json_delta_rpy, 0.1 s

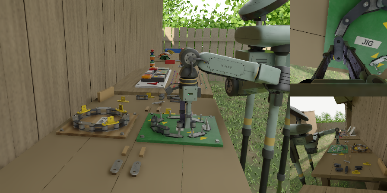R 550 375 72, 0 0 -100, 7 -100 0, 23. Base. Camera 705 1310 412, 0 -97 -25, -100 0 0

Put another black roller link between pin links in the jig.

{"arm": {"position": {"x": -0.4, "y": 0.2, "z": -4.2}, "grip": 0.11}}
